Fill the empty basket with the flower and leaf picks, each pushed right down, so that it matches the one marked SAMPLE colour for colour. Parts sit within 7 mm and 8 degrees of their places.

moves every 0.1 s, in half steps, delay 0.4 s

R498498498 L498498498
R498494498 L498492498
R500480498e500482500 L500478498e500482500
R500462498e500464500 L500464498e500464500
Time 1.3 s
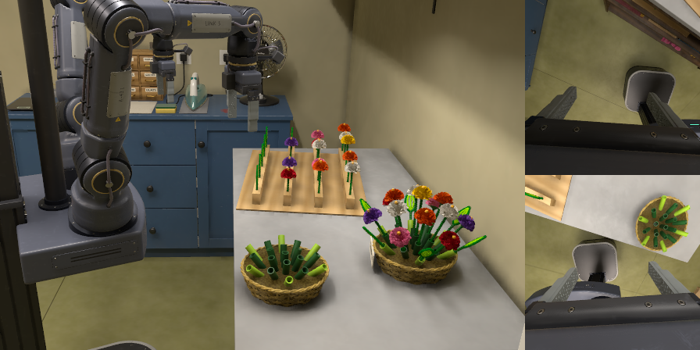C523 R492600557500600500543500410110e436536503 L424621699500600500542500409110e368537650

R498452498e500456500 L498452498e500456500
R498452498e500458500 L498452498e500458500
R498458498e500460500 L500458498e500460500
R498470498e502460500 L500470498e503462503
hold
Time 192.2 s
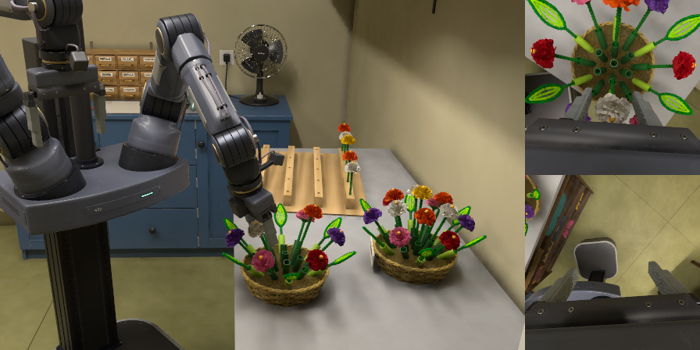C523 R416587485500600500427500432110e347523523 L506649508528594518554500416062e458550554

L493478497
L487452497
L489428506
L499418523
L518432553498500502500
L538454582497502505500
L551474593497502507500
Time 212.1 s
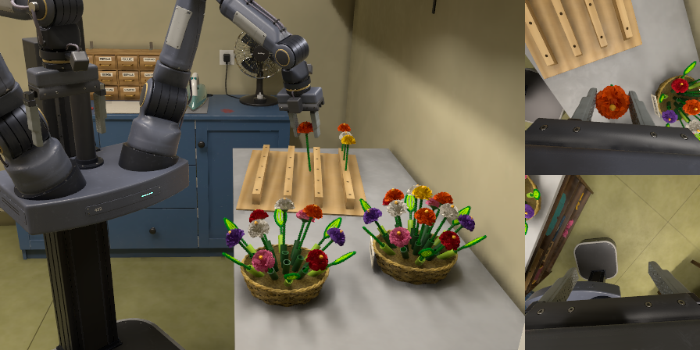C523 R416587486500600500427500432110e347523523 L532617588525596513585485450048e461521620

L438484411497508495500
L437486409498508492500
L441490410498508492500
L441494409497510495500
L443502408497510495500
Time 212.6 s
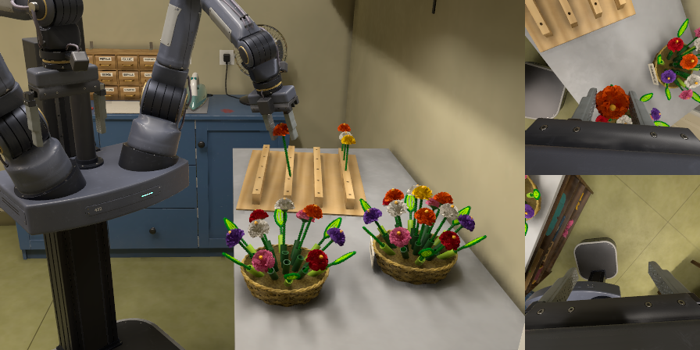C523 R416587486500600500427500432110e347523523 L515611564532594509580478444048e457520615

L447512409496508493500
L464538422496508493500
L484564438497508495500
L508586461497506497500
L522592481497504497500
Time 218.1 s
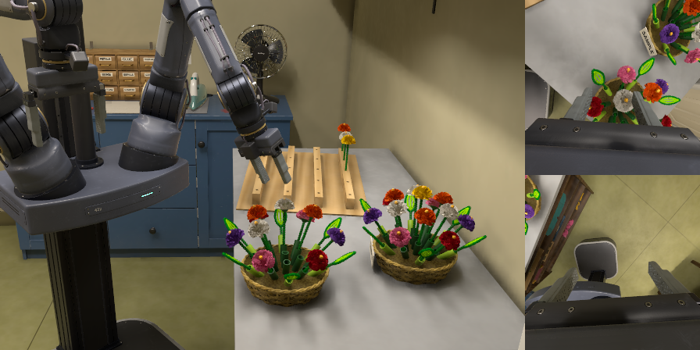C523 R416587486500600500427500432110e347523523 L517631550540591503569472433062e459523596

L552494599506502501500
L550494599507502503500
L548494598507502503500
L546496598506502501500
L545496603506502501500
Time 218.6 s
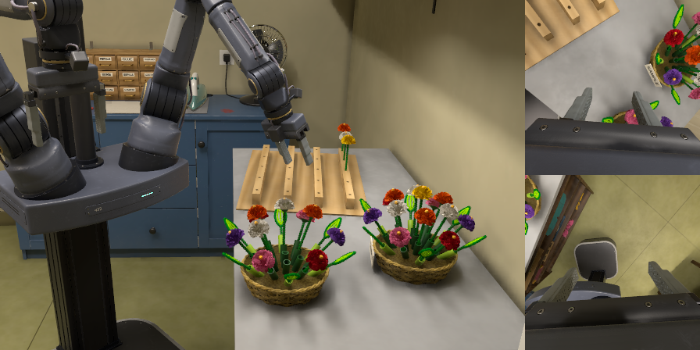C523 R416587486500600500427500432110e347523523 L532629576539592508568477431062e465523610

L543498601505502503500
L541498602507502503500
L541498604507500503500
L536500601506502501500
L535502603506502501500
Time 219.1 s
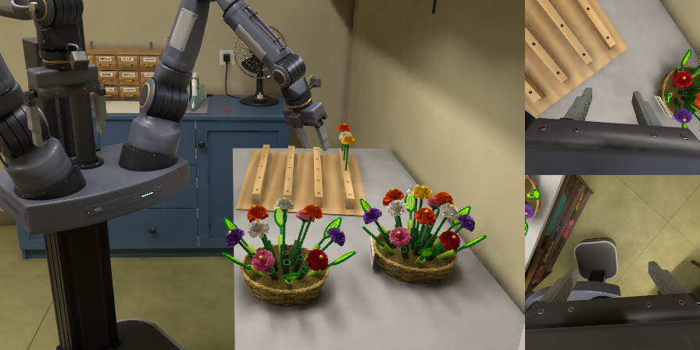C523 R416587486500600500427500432110e347523523 L545628603537592512567483428062e468524619

L535504605507502503500
L536504607507502503500
L531504604507502503500
L529506604506502501500
L529508606506502501500
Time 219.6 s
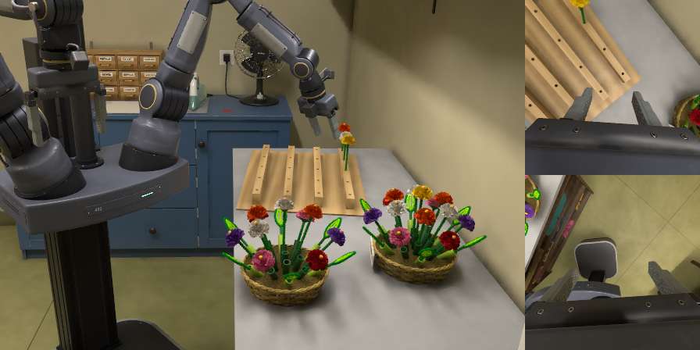C523 R416587486500600500427500432110e347523523 L556629631535592517566489426062e475527623

L530510608507502503500
L529512606507502503500
L529516602506502501500
L529520602504502501500
L528526598504502501500
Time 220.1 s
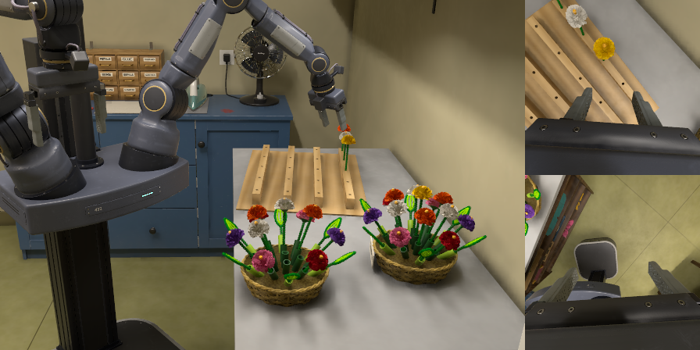C523 R416587486500600500427500432110e347523523 L565631660533592522565495424062e485534629

L528530590
L523534569
L518534545
L508520519
L499504504
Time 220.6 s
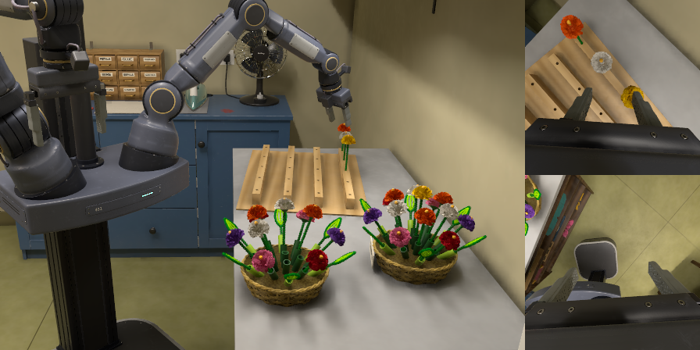C523 R416587486500600500427500432110e347523523 L573637687531592525564500423062e497547639

hold
hold
hold
hold
L496496499
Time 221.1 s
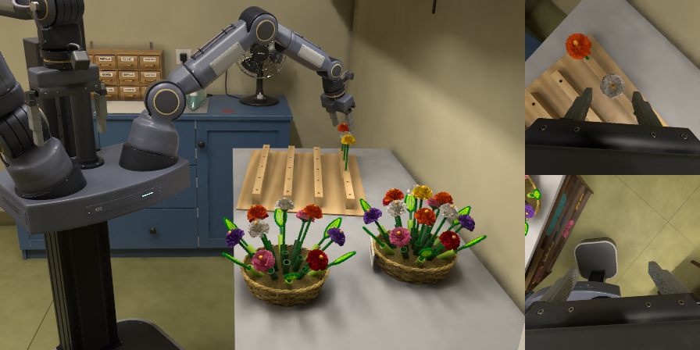C523 R416587486500600500427500432110e347523523 L577643696531592525564500423062e500553643

L495496497
hold
hold
hold
L503512505502500500500
L511530512
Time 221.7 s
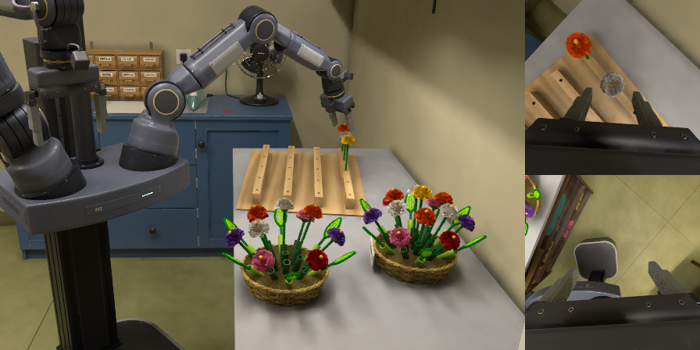C523 R416587486500600500427500432110e347523523 L577643695531592525564500423062e500553643

L516544515
L516546515
L513542512
L508532508
L503516505
hold
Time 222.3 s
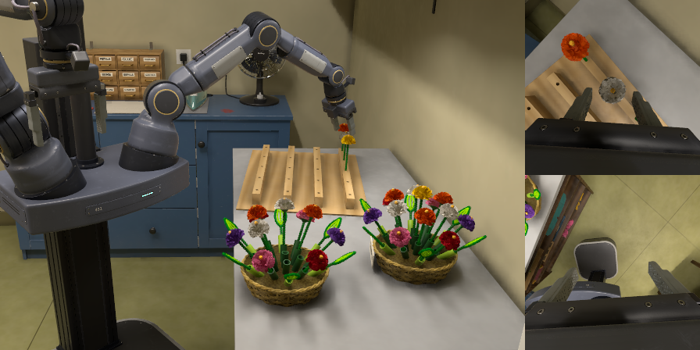C523 R416587486500600500427500432110e347523523 L580650698531591526564500423062e504560645

hold
L496496501500500500460
L498498500500500500460
L498498500500500498460
hold
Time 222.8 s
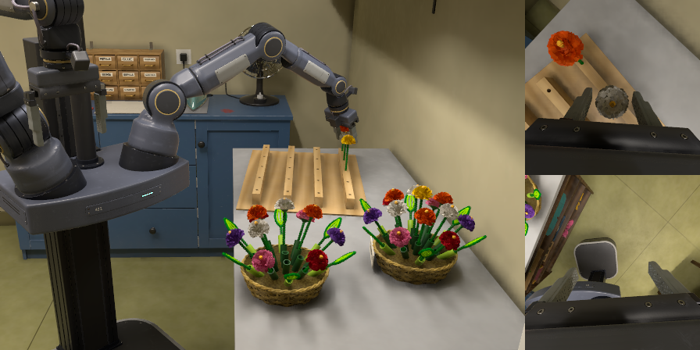C523 R416587486500600500427500432110e347523523 L582656699531591526564500423062e506564646

L496496501500500500460
L496496501500500500490
L496498501500500500490
L498498500500500500490
hold
hold
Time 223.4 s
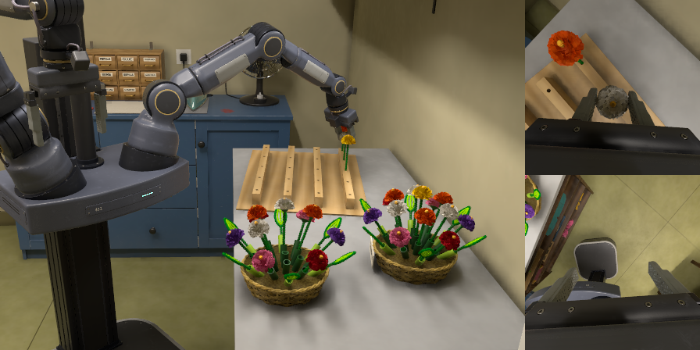C523 R416587486500600500427500432110e347523523 L582656699532591526564500423047e506564646

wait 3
L496476499
L496450499
L496426501
L498412500
L498398500500502500500
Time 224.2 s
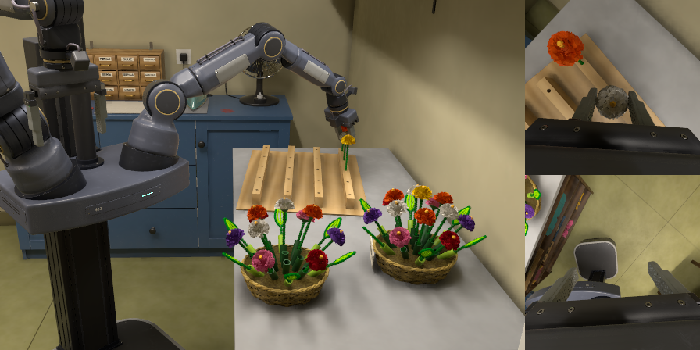C523 R416587486500600500427500432110e347523523 L582655699531591526564500423047e506563646

L500390498500504502500
L500390498500508502500
L501390496498510502500
L504404471499514504500
L509422439499516504500
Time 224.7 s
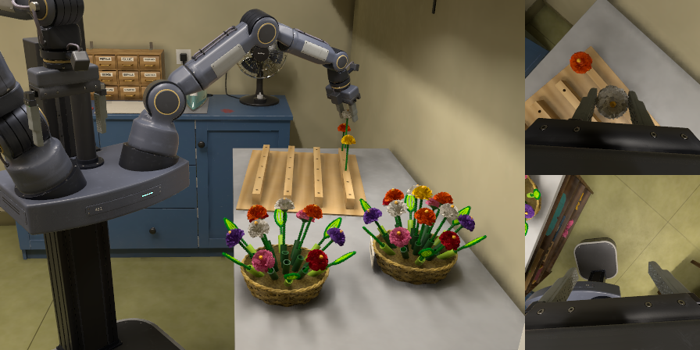C523 R416587486500600500427500432110e347523523 L582634699532591526563500423047e501555644

L514446413499518504500
L515464400499520504500
L515476392497522505500
L513478391499520504500
L511484391499520506500
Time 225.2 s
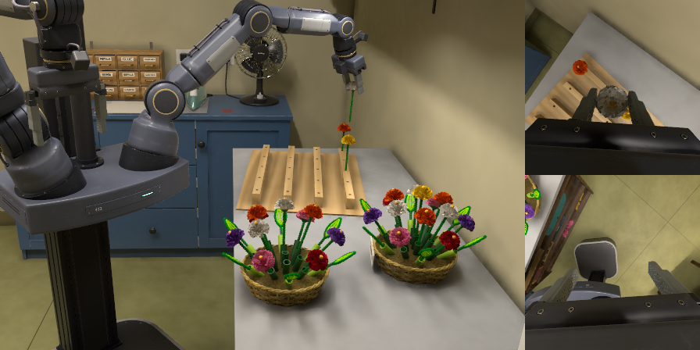C523 R416587486500600500427500432110e347523523 L584608688531593521552502415047e496547640

L509488392499520506500
L509490392497520505500
L507490390497520505500
L504492389497522505500
L503494391499520504500
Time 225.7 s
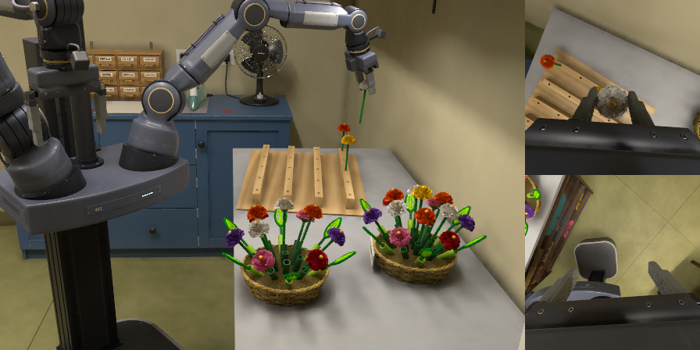C523 R416587486500600500427500432110e347523523 L589603658530594514534503406047e495543631

L498496388499520504500
L494496391499520504500
L492498389497522505500
L489498392497520507500
L485500393499520504500
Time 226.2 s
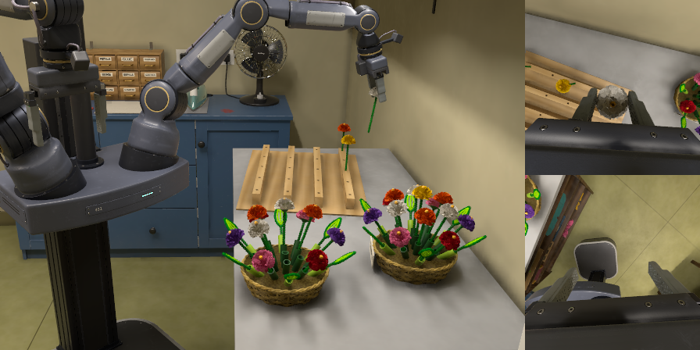C523 R416587486500600500427500432110e347523523 L590602631528596508518503402047e495542624

L482500391499520504500
L478502390499520504500
L475502395499520504500
L468504392497522505500
L467504397497520505500
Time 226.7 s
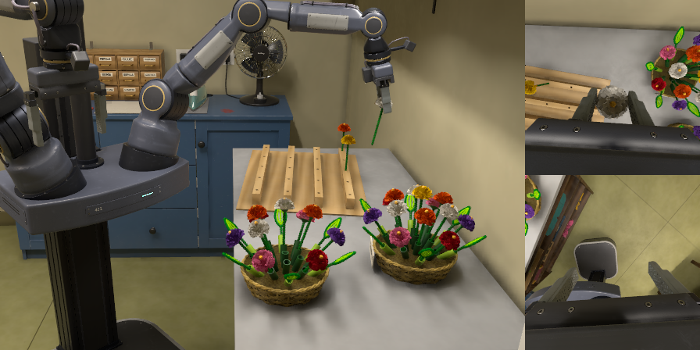C523 R416587486500600500427500432110e347523523 L588602597524597501496502400047e497543612

L463506396499520506500
L459504398499520506500
L457506397499520504500
L453508400497520505500
L451508400497520505500
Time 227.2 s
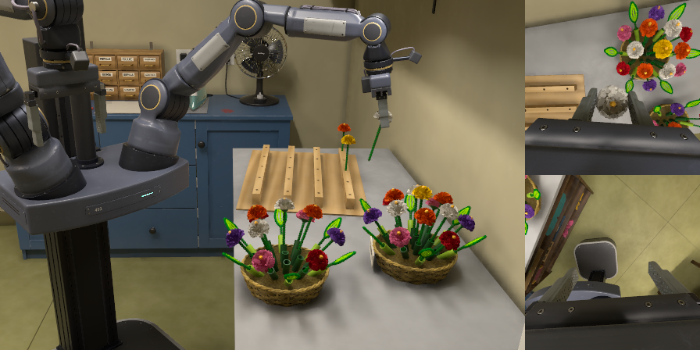C523 R416587486500600500427500432110e347523523 L580604569519598496477500403047e497545602

L450508404499520504500
L446510403499520504500
L447512407499520504500
L445514408497520505500
L443514408497520505500
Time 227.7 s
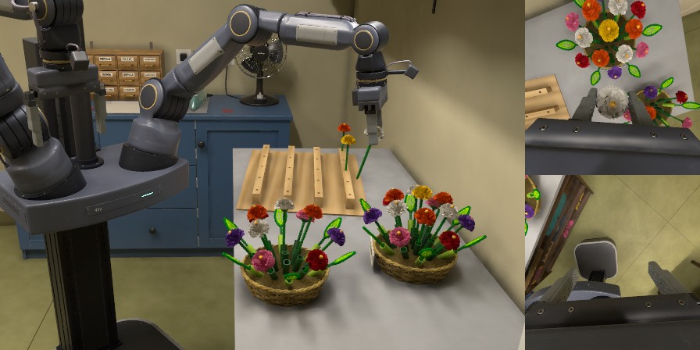C523 R416587486500600500427500432110e347523523 L568606541513599492459498409047e495548590

L439516409499520506500
L440522413499518504500
L443538427499516504500
L445552446498512502500
L454574477498510502500
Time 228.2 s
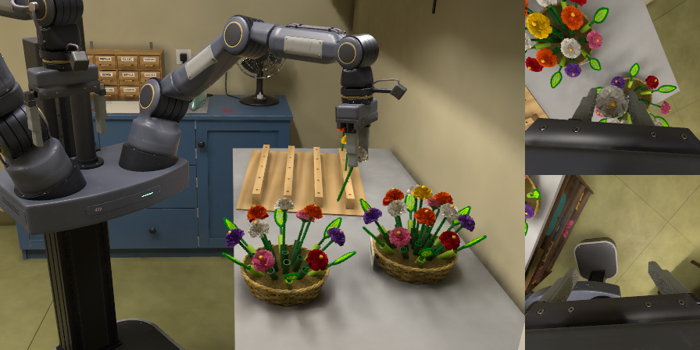C523 R416587486500600500427500432110e347523523 L553610515506599489443494418047e493554576

L464586504498508502500
L477574515
L483556514
L490528508
hold
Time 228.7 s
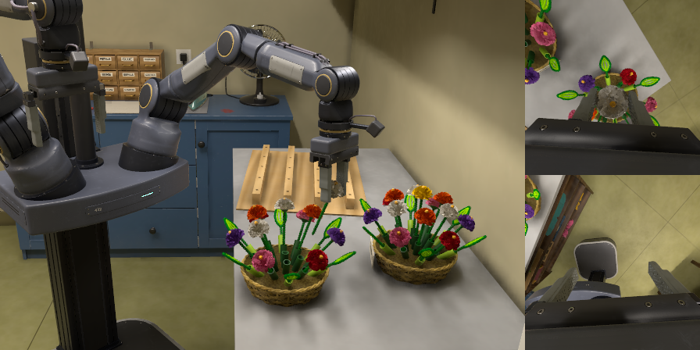C523 R416587486500600500427500432110e347523523 L540627503502599488434492425047e491556571

hold
hold
hold
hold
L500500502
L501500504
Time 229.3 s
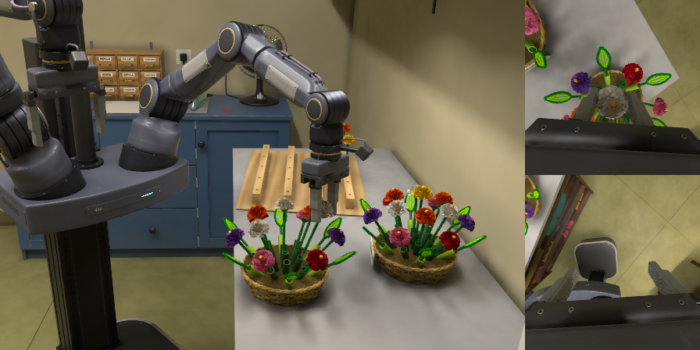C523 R416587486500600500427500432110e347523523 L537635505502599488434492426047e491555572

hold
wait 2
L493506504
L489516505e506500507
L489524506
L489528506498502500500
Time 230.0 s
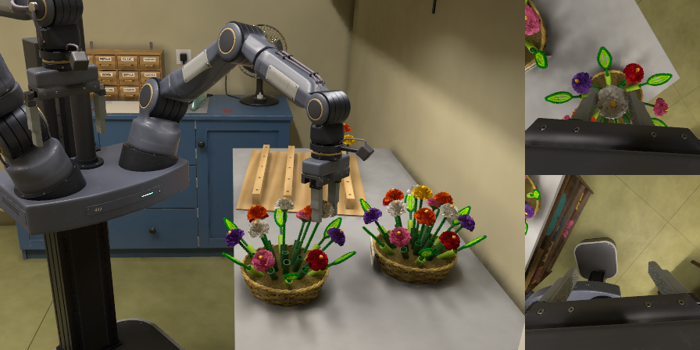C523 R416587486500600500427500432110e347523523 L538635505502599488434492426047e491555573

L489530506
L489530506
L490530508
L491524506
L495512503
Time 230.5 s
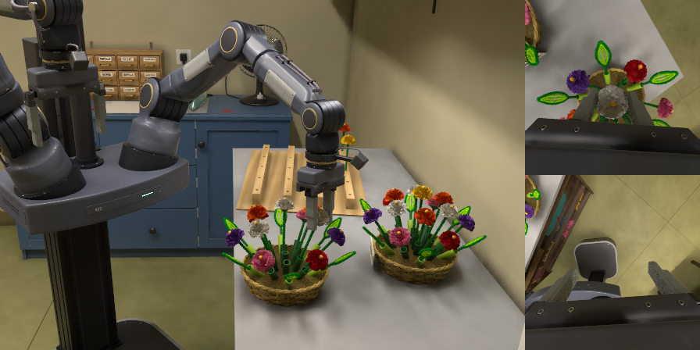C523 R416587486500600500427500432110e347522523 L535641506502599487433491426047e492555574

hold
hold
L497506503500500502515
hold
L495506503
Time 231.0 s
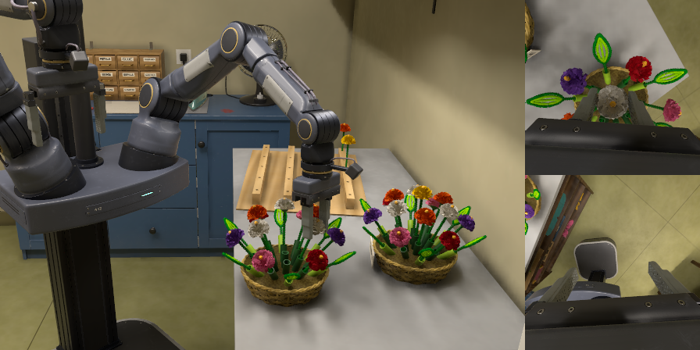C523 R416587486500600500427500432110e347522523 L534646507502599487433491426047e492556574

hold
L498500502
hold
hold
hold
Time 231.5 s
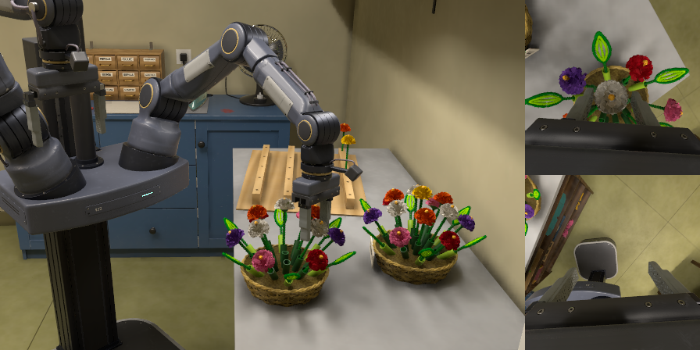C523 R416587486500600500427500432110e347522523 L533647507501599487433491426062e492556574

L499476504
L500452510
L505436532500498498500
L512438557
L522452581502496498500
L530470598502492498500
L533482603501488496500
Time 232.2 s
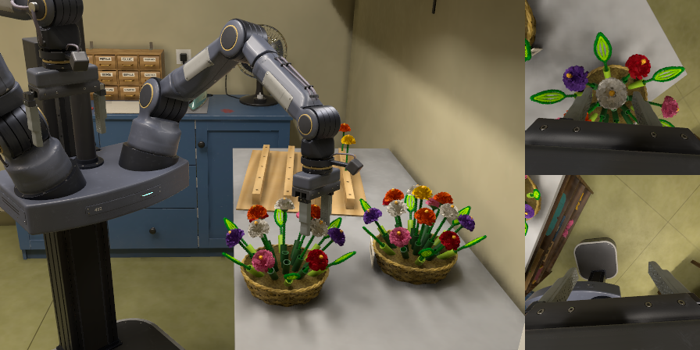C523 R416587486500600500427500432110e347522523 L534641509501599487433491426062e491551578

L534486607501486494500
L532488608500484492500
L532490610500480490500
L532492610500480490500
L529492606500480492500
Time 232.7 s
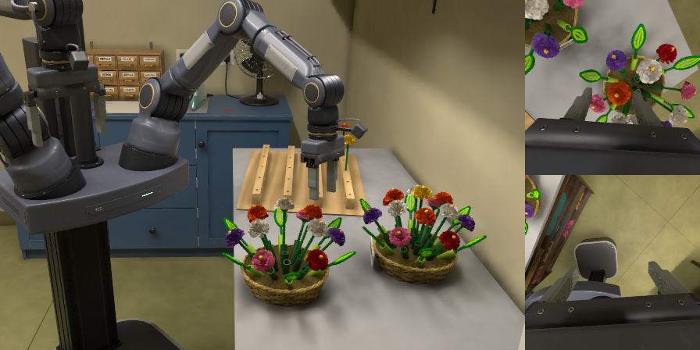C523 R416587486500600500427500432110e347522523 L541631532506599488439494421062e489540595

L530492610500480490500
L528494610502480489500
L528496609502480491500
L526496609500480492500
L524498609500480490500
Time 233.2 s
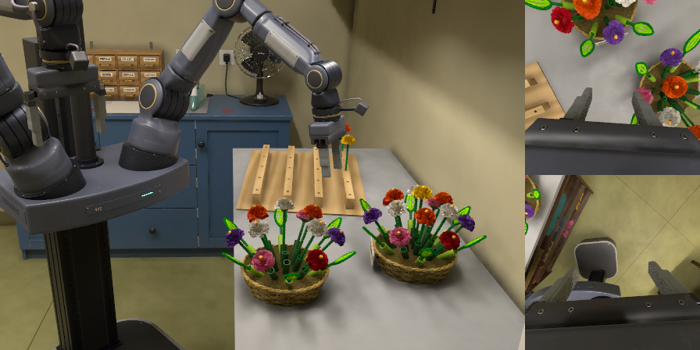C523 R416587486500600500427500432110e347522523 L550629561517598489454498411062e484532610

L524498609500480490500
L522498610500480490500
L520498610502480489500
L519500613502480489500
L518500611500480490500
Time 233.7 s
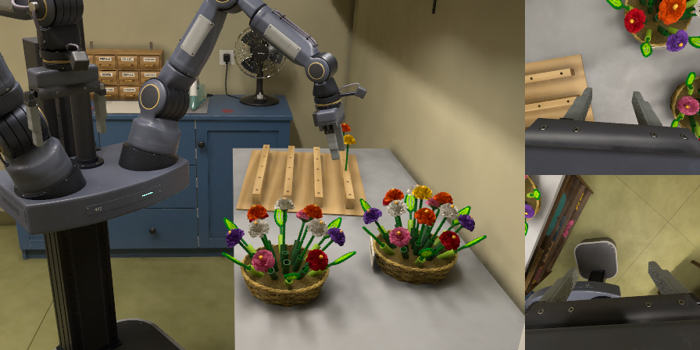C523 R416587486500600500427500432110e347522523 L557628588526596493469501405062e481530619

L517500613500480490500
L515500613500480490500
L514502610500480490500
L512504612502480489500
L512504612502480489500
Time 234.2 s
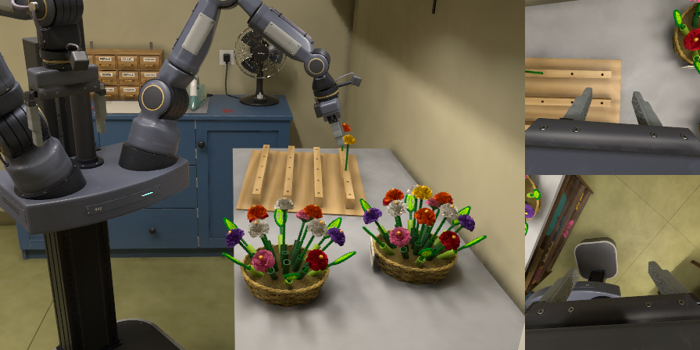C523 R416587486500600500427500432110e347522523 L563629621537593500490504401062e478529628

L510504610500480490500
L508506613500480490500
L508506613502480489500
L508508609500482492500
L506508613500480490500
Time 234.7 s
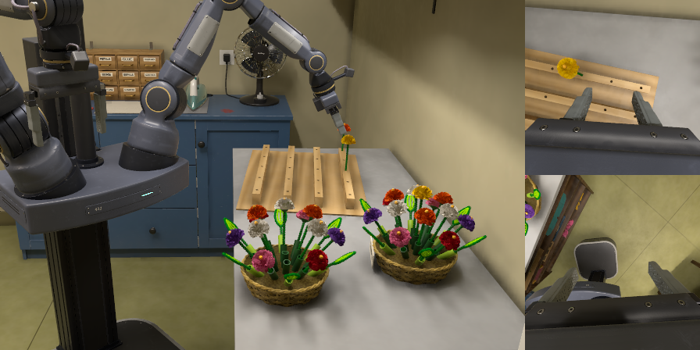C523 R416587486500600500427500432110e347522523 L567630652545589507509504400062e480531634

L507510615500480490500
L508512611502482489500
L509514608502482489500
L511518606500484492500
L513524606501488494500
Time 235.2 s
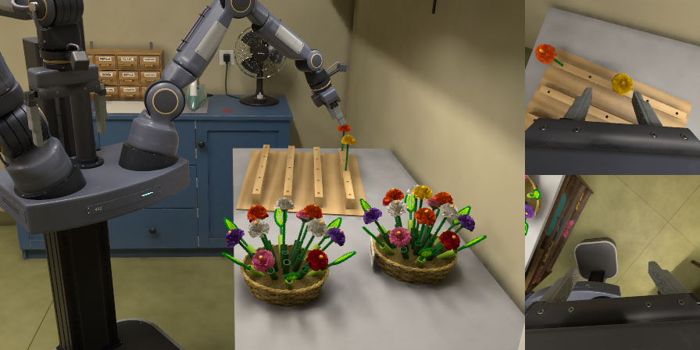C523 R416587486500600500427500432110e347522523 L570633683550585516528502404062e485538644

L515528597501492496500
L518530572
L518528545500498498500
L511516520
L503504505
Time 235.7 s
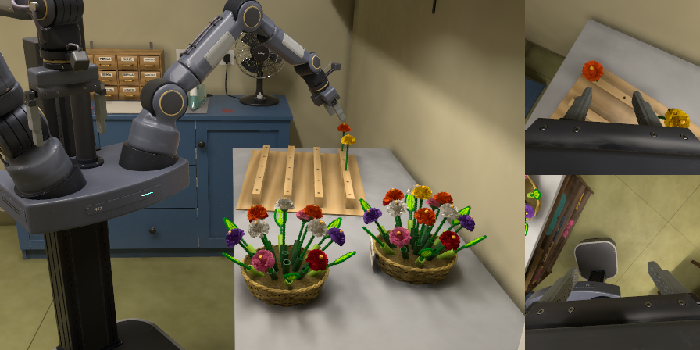C523 R416587486500600500427500432110e347522523 L573638709553582523540500408062e490548654

hold
hold
hold
hold
L498496498
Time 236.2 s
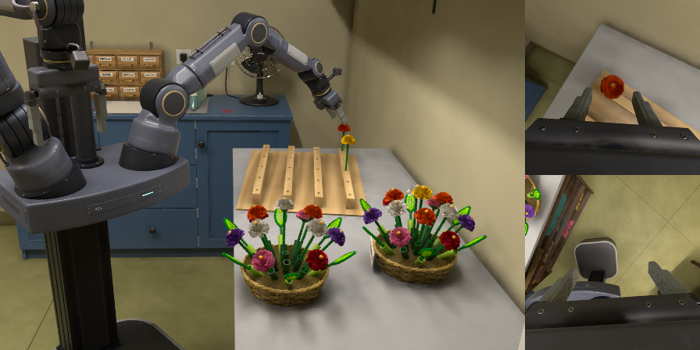C523 R416587486500600500427500432110e347522523 L577644720553581524542500409062e494558661

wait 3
L505514503
L514530509502500500500
L523542513
L527542512
L523536511
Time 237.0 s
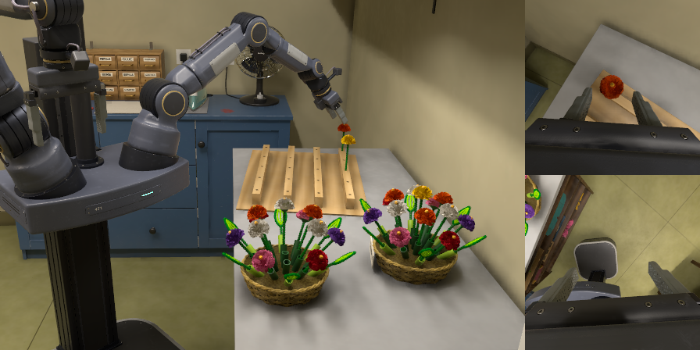C523 R416587486500600500427500432110e347522523 L577644720553581524542500409062e495559661

L516526509
L507512505
hold
L498498500
L498498500500500500460
